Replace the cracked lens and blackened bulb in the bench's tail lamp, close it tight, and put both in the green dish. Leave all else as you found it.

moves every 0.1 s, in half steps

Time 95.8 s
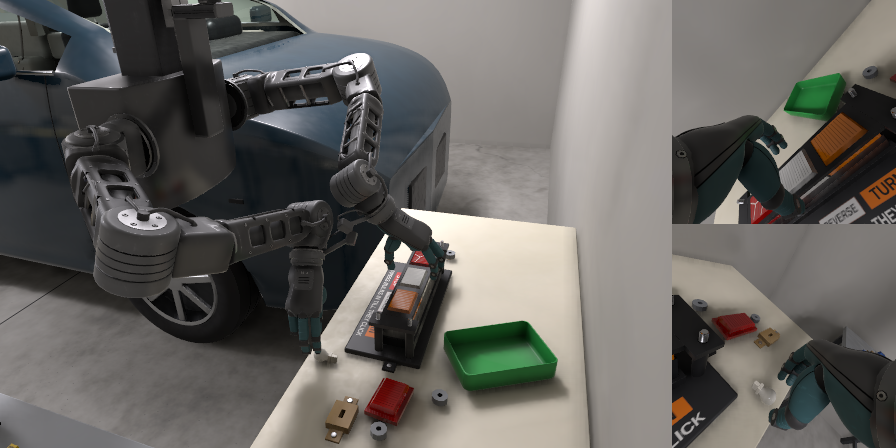C527 R479653429500600500485500401040t515519625i524574626m507575625r490541566e428578389 L531638461510596524407500538072t515496625i524409626m507411625r490459566e509558544

R507538495t500505500i500494500m500495500 L502556502t500496500i500503500m500505500e498524488
R502534498t500505500i500494500m500495500 L503548506t500496500i500504500m500505500
R502528498t500504500i500494500m500495500 L505536505t500496500m500505500
R500516500t500505500i500494500m500495500 L503522506t500496500i500504500m500505500
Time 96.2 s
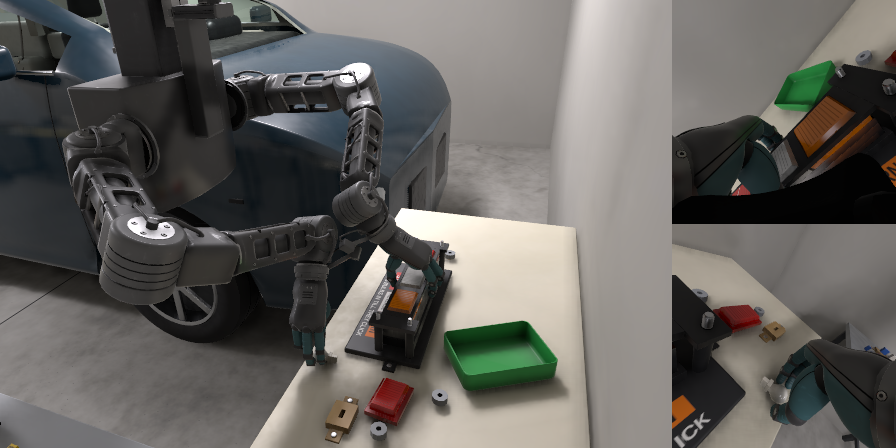C527 R480660428500600500483500401028t515525625i524567626m507569625r490541566e429582390 L532648462510596524408500538063t515492625i524413626m506417625r490459566e509562542

Rt500505500i500494500m500495500 Lt500496500i500504500m500505500
Rt500505500i500494500m500495500 L500500500t500496500i500504500m500501500
R500498500500502500500t500505500i499493500m500495500 Lt500501500i500504500m500499500
Rt500500499i499499500m500494500 Li500505500
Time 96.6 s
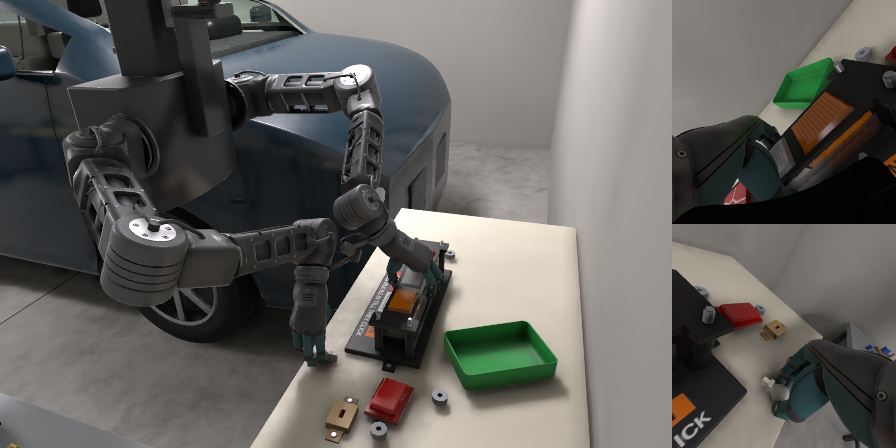C527 R480661428500600500483500401019t514528625i524562626m507563626r490541566e429582390 L532649462510597524408500538057t515490625i524418626m506418625r490459566e509563543

R502500500i499499499m500494500 Li500505500
Rt501505499i499495498m500499499 L500500500500500500500t500495500i500502500m500503500
R500500500t502516497i499490498m499497498r500500499 Lt501484499i499506499m500508499r500500498
Rt502526492i498486496m499493495r500500497 Lt501474496i499511498m500512497r500500497
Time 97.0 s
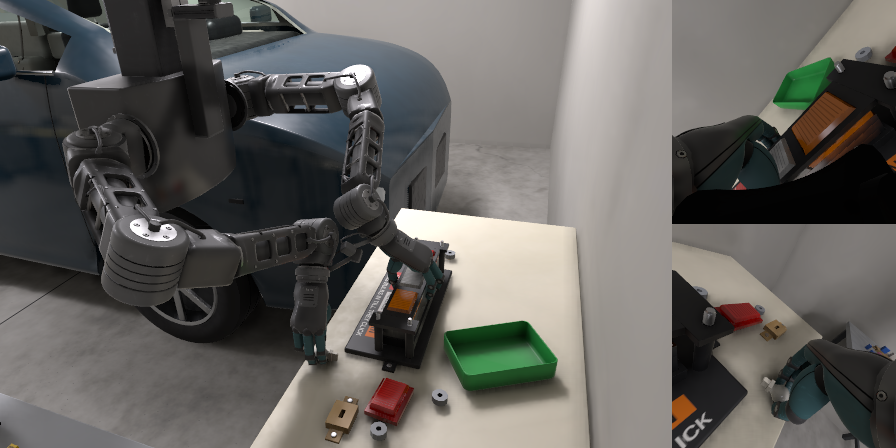C527 R480661428500600500483500402017t514528625i524561626m506560625r490541566e429582390 L532649462510597524408500538054t515489625i524420626m506420625r490459565e509563543

Rt503531489i497483494m499488494 Lt502472495i499514498m499513497
Rt504529489r500500497 Lt502472494i499516497m499515496r500500497
R500498500r500500497 L500494500r500500497
R500494498500498498500 L500486500
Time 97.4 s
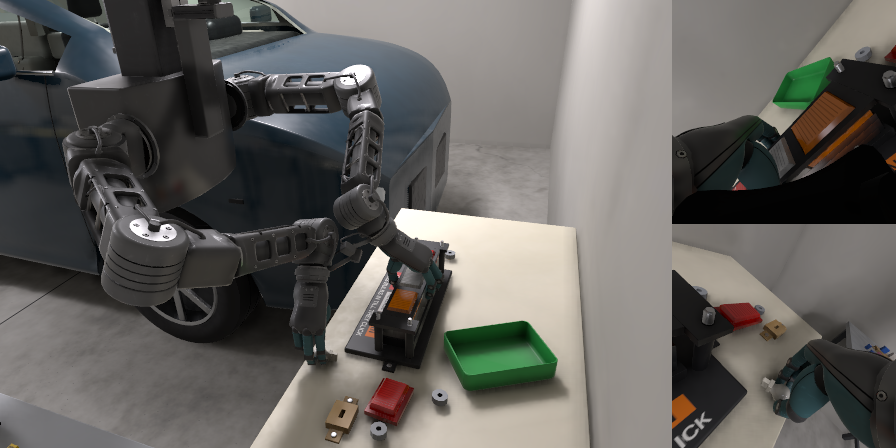C527 R480661428500600500483500402014t513530624i524560626m506560625r490541562e429582390 L532649462510597524408500538052t515487624i524420625m506420625r490459561e509563543

R503484493500494498500r500500497e495482495 L500476500r500500497
R508478485500484500500 L500468498
R512482474500456500500r500501497 L500460498
R515492465500430500500 L500458500i498515498m500514497r500499498
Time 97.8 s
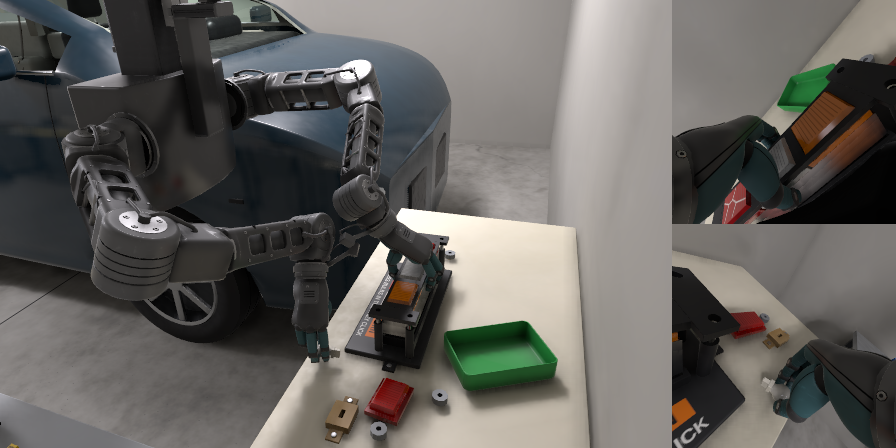C527 R482657425500600500497500400014t513531624i524560626m506560625r490541559e426578388 L532643462510597524408500538052t515488624i524421625m506421625r490459558e509560544

R515498464498420500500e439470468 L500446498
R516502467498424500500r500501498e437470471 L500436498
R512504474498442500500 L502432500r500499499
R509506480500462500500 L502436502
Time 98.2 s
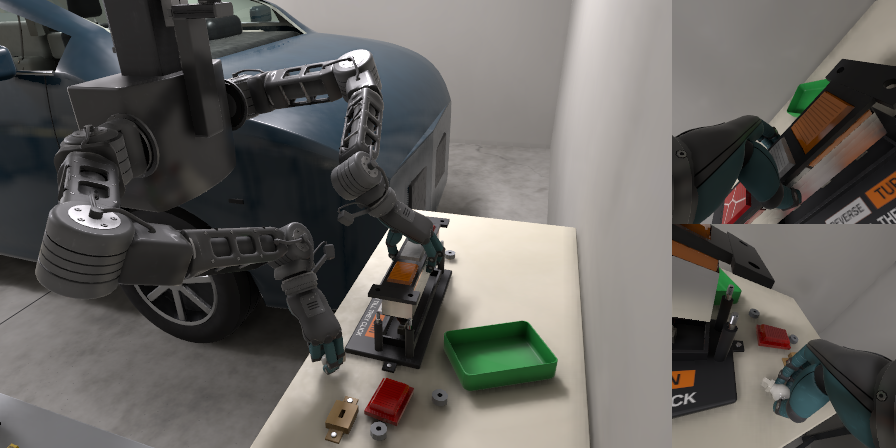C527 R485657419500600500547500412014t513531624i524560626m506560625r490542556e414572382 L532631462510597524408500538052t516488624i524420625m507420625r490458557e509554546

R506514487500482500500 L500452500e497474507
R505520491 L500466500e496478503
R501516496 L502482500
R500506500
